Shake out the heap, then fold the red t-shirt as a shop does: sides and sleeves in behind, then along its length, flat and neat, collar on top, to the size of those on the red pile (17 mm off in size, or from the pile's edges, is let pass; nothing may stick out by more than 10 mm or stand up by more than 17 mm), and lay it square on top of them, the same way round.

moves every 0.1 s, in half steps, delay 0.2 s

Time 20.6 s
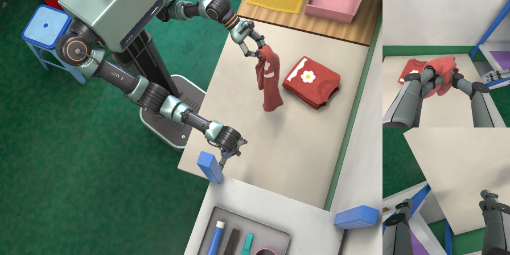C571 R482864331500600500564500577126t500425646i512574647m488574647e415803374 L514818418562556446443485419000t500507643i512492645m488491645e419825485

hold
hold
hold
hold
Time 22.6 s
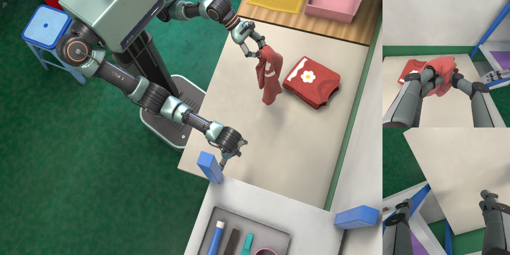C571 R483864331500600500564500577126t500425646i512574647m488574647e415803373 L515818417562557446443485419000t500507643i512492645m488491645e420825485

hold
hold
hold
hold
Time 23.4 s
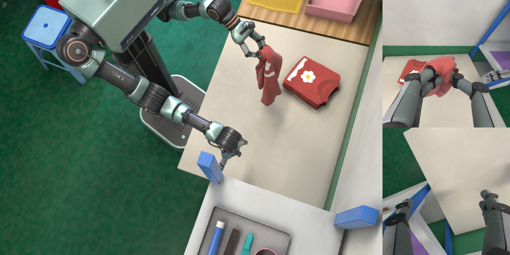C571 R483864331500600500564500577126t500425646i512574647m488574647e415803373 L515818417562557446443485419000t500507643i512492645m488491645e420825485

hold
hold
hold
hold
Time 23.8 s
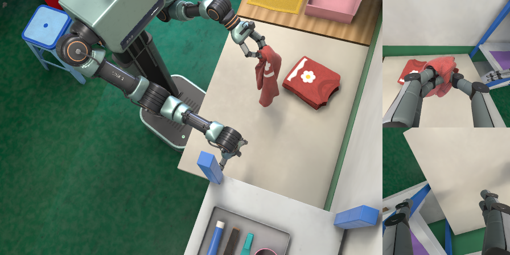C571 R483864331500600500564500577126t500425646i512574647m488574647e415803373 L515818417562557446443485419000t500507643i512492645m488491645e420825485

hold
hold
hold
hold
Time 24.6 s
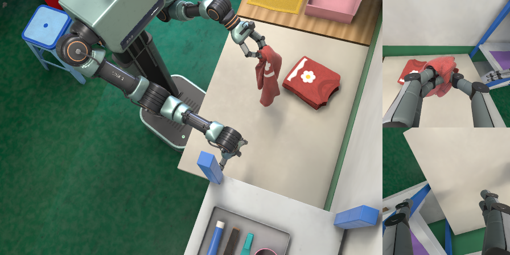C571 R483864331500600500564500577126t500425646i512574647m488574647e415803373 L515818417562557446443485419000t500507643i512492645m488491645e420825485

hold
R494498501 L500498500502502498500
R489498502 L502498498505506495500
R481500503498500498500 L505498497510512489500
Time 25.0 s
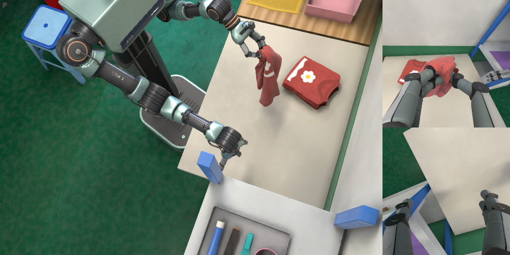C571 R482864331500600500564500577126t500425646i512574647m488574647e415803373 L515818417562557446443485419000t500507643i512492645m488491645e420825485

R473500506 L509498495512516486500
R466502507498500498500 L511498492517520484500
R465502506496500497500 L514498490519522481500
R463502506496500497500 L514498490519524481500
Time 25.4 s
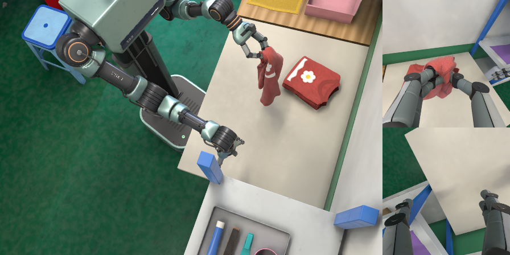C571 R478864332501600499564500577126t500425646i512574647m488574647e412807376 L517818416562556444435496424000t500507643i512492645m488492645e423826487

R463502506498500498500 L512498490519524481500
R463502506498500498500 L512498488520524479500
R465502506498500498500 L512498488520524479500
R463502506496500497500 L512496488519524481500
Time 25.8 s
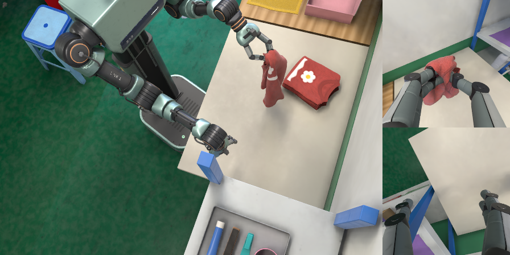C571 R471865333503600497564500577126t500425646i512574647m488574647e405813380 L520818413560556442424517438000t500507643i512492645m488492645e431827489

R463502506497500495500 L512496488519524481500
R463502506 L510498489519524481500i500515493
R463502506498500498500 L508498489519524481500
R463502506496500497500 L510498487520524479500
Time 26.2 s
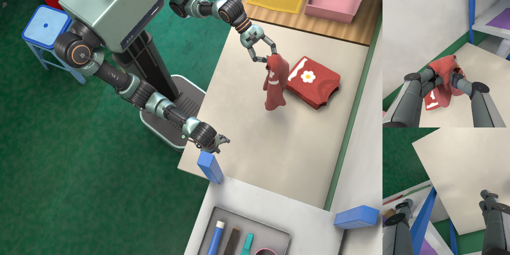C571 R464866334506600495564500577126t500425646i512574647m488574647e398818385 L523818410557555440418537456000t500507643i512492645m488492645e437827490

R463502506 L510498485522524479500
R465502506498500498500 L508498485521522481500
R465502506499500496500 L508496485519524481500
R463502506497500495500 L506498487517524481500
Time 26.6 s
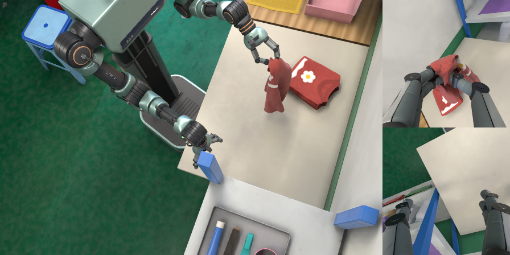C571 R456866335507599493564500577126t500425646i512574647m488574647e391822388 L526818408555557438419554477000t500507643i512493645m488492645e442827489

R463500506 L506498487517522481500
R462502508498500498500 L506498487515520480500
R463502506498500498500 L507498485515520480500
R463502506496500497500 L505500483515520480500
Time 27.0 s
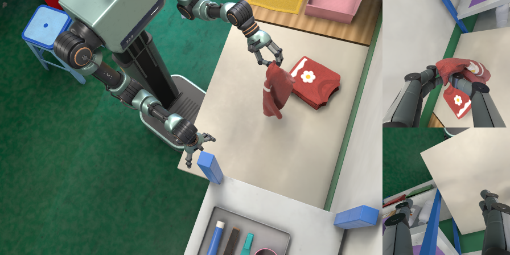C571 R449867336510599492564500577126t500425646i512574647m488574647e384824391 L528819404552557437426567499000t500507643i512493645m488492645e446827486

R463502506496500497500 L505498481515522480500
R466502507499500496500 L505498483513522480500
R473500506498500498500 L505498483513520480500
R479500503 L505500483513520480500
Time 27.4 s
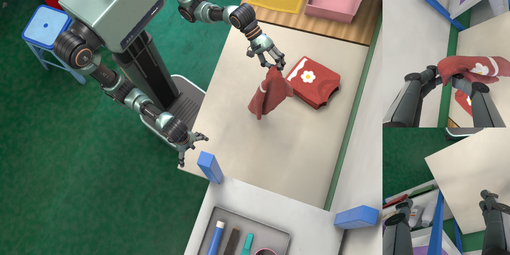C571 R441868338512599490564500577126t500425646i512574647m488574647e376826394 L529819400551557435438576518000t500507643i512493645m488492645e447827482

R488500502 L503500482515520480500
R493500503500500498500 L503500482515520480500
L503500480515522482500
L503498480515522480500
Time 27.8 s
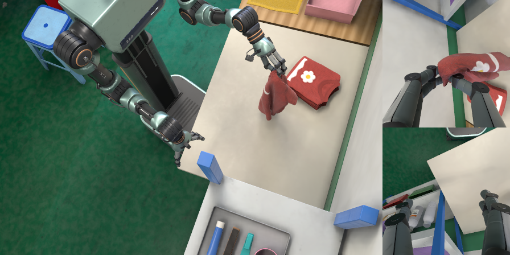C571 R438868338513599489564500577126t500425646i512574647m488574647e371827395 L530819396549556434453581534000t500507643i512493645m488492645e448826479

R498498500 L503498482513520480500
L503498482513520480500m500515493
L503500482515520482500
L501500482515520482500
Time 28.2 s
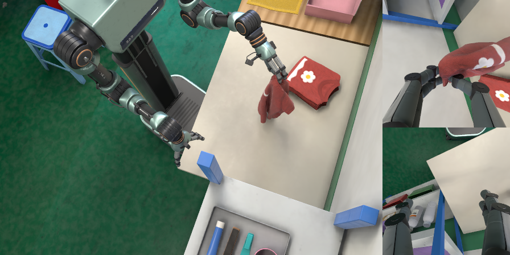C571 R437868338514598489564500577126t500425646i512574647m488574647e370827395 L531819391547556432472583549000t500507643i512493645m488492645e450826475

L503500482513522480500
L503498484514522478500
L502500486511520480500
L503500484511520480500
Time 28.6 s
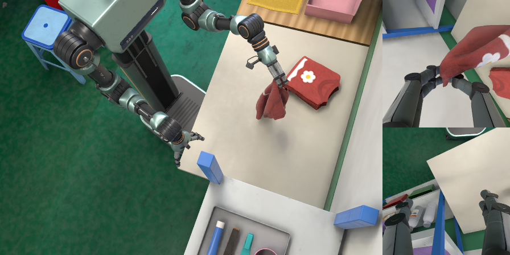C571 R437868338514598489564500577126t500425646i512574647m488574647e370827395 L532820387545557431493579561000t500507643i512493645m488492645e451825471

L503500482511522480500
L501500482511522480500
L503500484512520478500
L503500484511520480500
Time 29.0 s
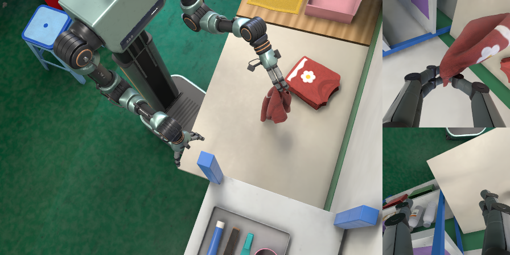C571 R437868338514598489564500577126t500425646i512574647m488574647e370827395 L533820383542557429515573567000t500507643i512493645m488492645e453824469

L501500484511522480500
L501500484511520480500
L501500484511520480500
L503500484511522480500
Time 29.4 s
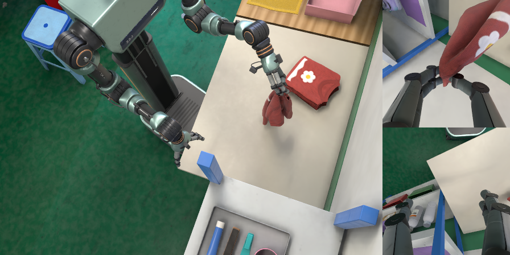C571 R437868338514598489564500577126t500425646i512574647m488574647e370827395 L534821379540556428536563569000t500507643i512493645m488492645e454823467

L503500484512522478500
L500500486514520478500
L500500486511520480500
L500500486511520482500
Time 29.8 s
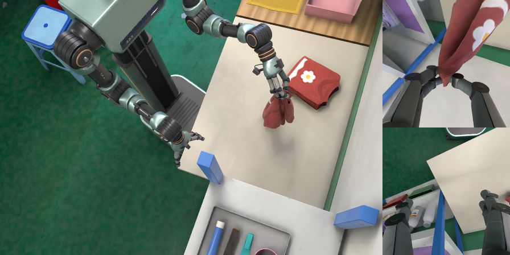C571 R437868338514598489564500577126t500425646i512574647m488574647e370827395 L535822375538556426556550567000t500507643i512493645m488492645e456822464

L500502488509516483500
L499498492506510489500
L499498496503508492500
hold
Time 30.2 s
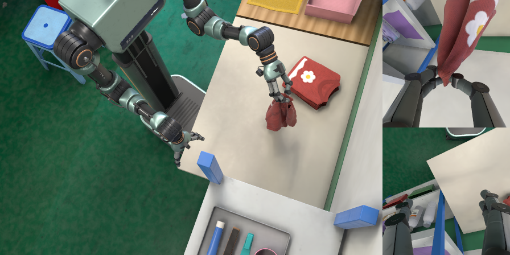C571 R437868338514598489564500577126t500425646i512574647m488574647e370827395 L535822372536557426569537562000t500507643i512493645m488492645e457821462

hold
hold
hold
hold
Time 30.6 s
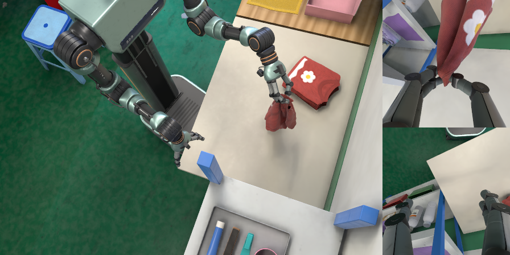C571 R437868338514598489564500577126t500425646i512574647m488574647e370827395 L535822372535557426572535560000t500507643i512493645m488492645e458821461

R498496502
L499498504
hold
hold
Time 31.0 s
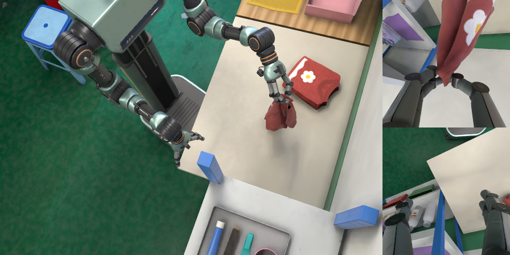C571 R437868338514598489564500577126t500425646i512574647m488574647e370827395 L535822372535557426572535560000t500507643i512493645m488492645e458821461

hold
hold
R498498502
hold
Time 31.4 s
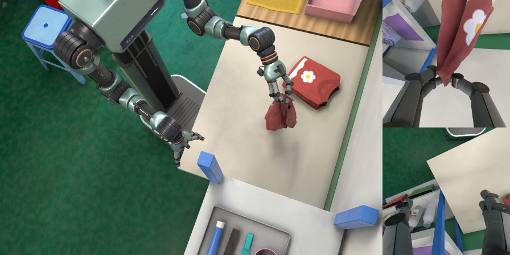C571 R437868338514598489564500577126t500425646i512574647m488574647e370827395 L535822372535557426572535560000t500507643i512493645m488492645e458821462

hold
L495498503
L493500505500498502500
L489506508499496506500
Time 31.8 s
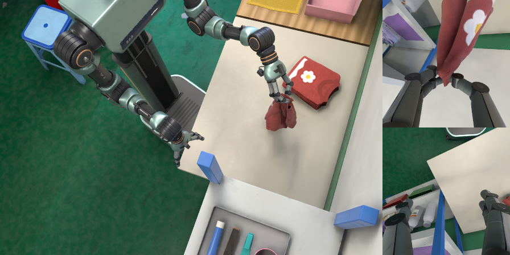C571 R437868338514598489564500577126t500425646i512574647m488574647e370827395 L535822372535557426572535560000t500507643i512493645m488492645e458821462

L482512513497494508500
L477518518496492510500
L472524522496492512500
L470526521496492512500
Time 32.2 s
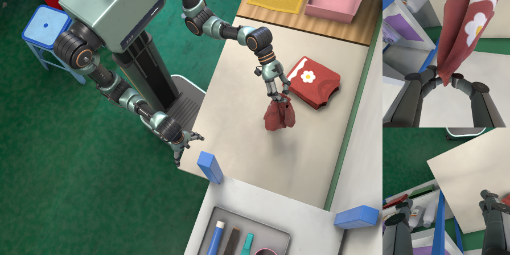C571 R437868338514598489564500577126t500425646i512574647m488574647e370827395 L532825374535558426568539562000t500507643i512493645m488492645e456822463

L468530523496490512500
L465534527496492512500
L465534527496494512500
L463538528498494510500
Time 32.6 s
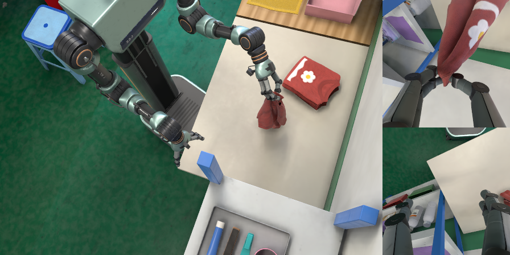C571 R437868338514598489564500577126t500425646i512574647m488574647e370827395 L526831379535559427560546566000t500506643i512493645m488492645e448824467

L461542530501496508500
L458550534503498509500
L458552536501498506500
L455556537501498506500
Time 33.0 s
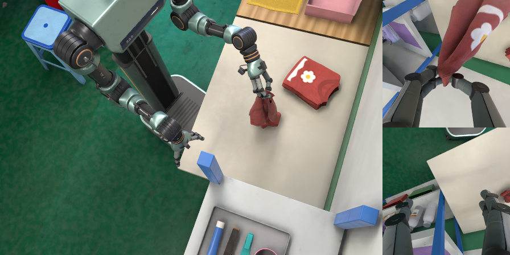C571 R437868338514598489564500577126t500425646i512574647m488574647e370827395 L518840385533561428554551567000t500506643i512493645m488492645e439826473

L453560537501496508500
L451560537503496509500
L451562539503498509500
L451560539501498506500
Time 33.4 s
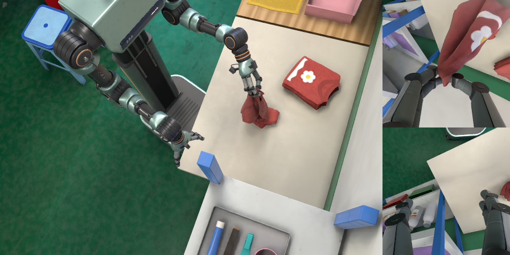C571 R437868338514598489564500577126t500425646i512574647m488574647e370827395 L509853393531563429549553569000t500506643i512493645m488492645e429827481

L453562539501496506500
L456558535501498508500
L456558535503498509500
L456556533503498507500
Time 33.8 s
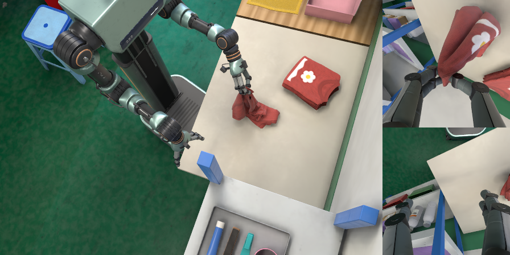C571 R437868338514598489564500577126t500425646i512574647m488574647e370827395 L499866401529566431545555571000t500506643i512493645m488492645e420825489

L456556531503500505500
L456554531504502503500
L456554533506500503500
L458554532506500503500
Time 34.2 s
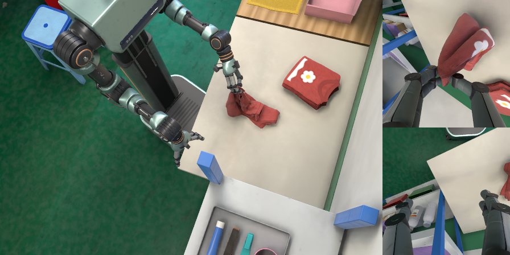C571 R437868338514598489564500577126t500425646i512574647m488574647e370827395 L490879408527568432542555572000t500506643i512493645m488492645e414823495

L459554530504502503500
L461554530503502505500
L458554532503500505500
L459552530504500503500
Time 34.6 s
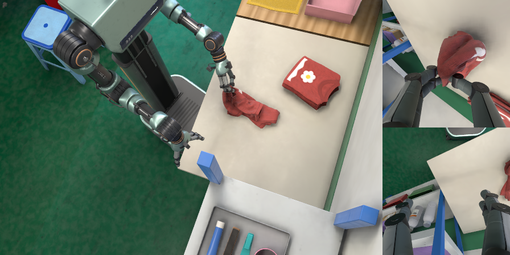C571 R437868338514598489564500577126t500425646i512574647m488574647e370827395 L481891414525571434542553573000t500506643i512493645m488492645e409821499

L459554530506500503500
L459554530506500503500
L459552530504502503500
L461550528503502505500
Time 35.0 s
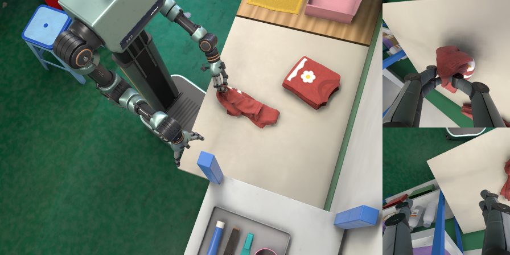C571 R437868338514598489564500577126t500425646i512574647m488574647e370827395 L473903421523574437540552575000t500507643i512493645m488492645e407820502

L468544523503500505500
L477532517504500503500
L486518512
L491508507
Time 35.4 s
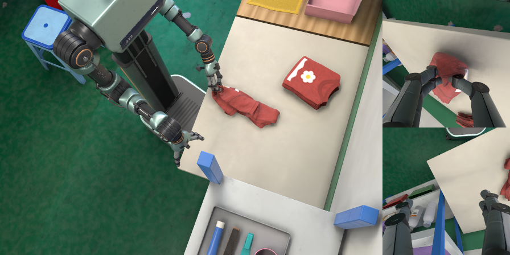C571 R437868338514598489564500577126t500425646i512574647m488574647e370827395 L465914426521576438539551576000t500507643i512493645m488492645e406819503

L495502503
hold
hold
hold
hold
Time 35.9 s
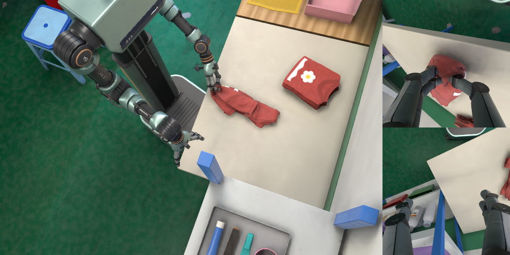C571 R437868338514598489564500577126t500425646i512574647m488574647e370827395 L464915427520577439540551577000t500507643i512493645m488492645e406819503

L500500500
hold
L500498500
hold
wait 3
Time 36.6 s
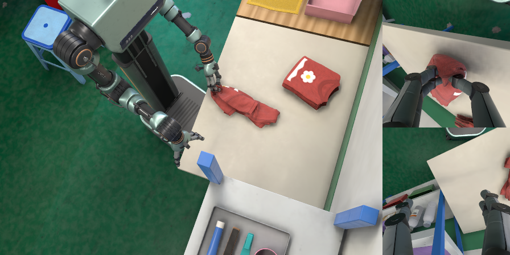C571 R437868338514598489564500577126t500425646i512574647m488574647e370827395 L464915427520577439540551577000t500507643i512493645m488492645e406819503

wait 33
Lt500485492i500512494m500513494
Lt500495498i500504498m500504498
Lt500507502i500494501m500494501
Lt500510503i500492502m500492502
Lt500511503i500491502m500492502
Lt500507501i500495501m500495501
Lt500502500m500499500
Lt500501500i500499500m500499500
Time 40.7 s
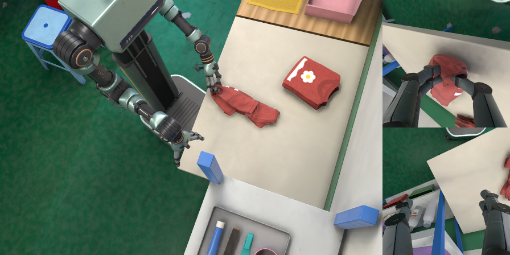C571 R437868338514598489564500577126t500425646i512574647m488574647e370827395 L464915427520577439540551577012t500515645i512486646m488486646e406819503

Lt500503500i500497500m500497500
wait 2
Lt500502500i500498500m500498500
Lt500505500i500496500m500496500
Lt500506500
hold
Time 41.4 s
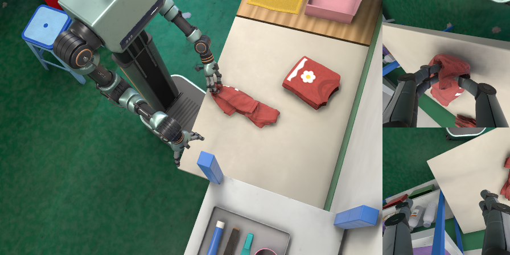C571 R437868338514598489564500577126t500425646i512574647m488574647e370827395 L464915427520577439540551577022t500520645i512481647m488481647e406819503

Lt500505501i500498500m500498500
Lt500507501i500496500m500496500
Lt500507501
hold
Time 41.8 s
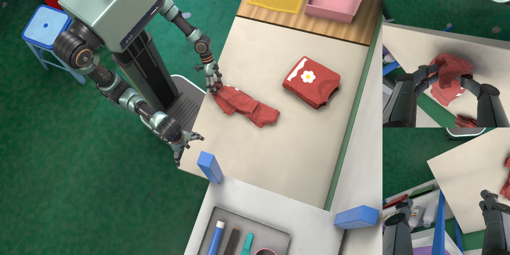C571 R437868338514598489564500577126t500425646i512574647m488574647e370827395 L464915427520577439540551577030t500525645i512478647m488477647e406819503

Lt500506500i500498500m500498500
L498498502502500500500t500507500i500498500m500498500
L495494503504502501500i500498500m500498500
L493486503506504501500t500508501i500497500m500497500
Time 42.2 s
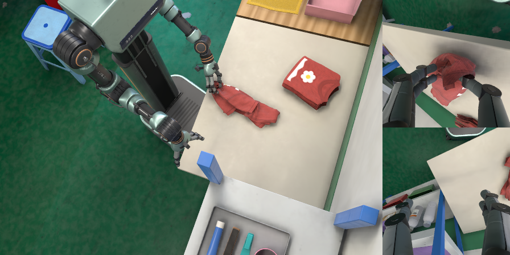C571 R437868338514598489564500577126t500425646i512574647m488574647e370827395 L464915427520577439540550577037t500528645i512474647m488474647e406819503

L492478501510504502500i500497500m500497500
L494474501512504502500t500506500i500496500m500497500
L495482503508502501500t500499500
Lt500496500
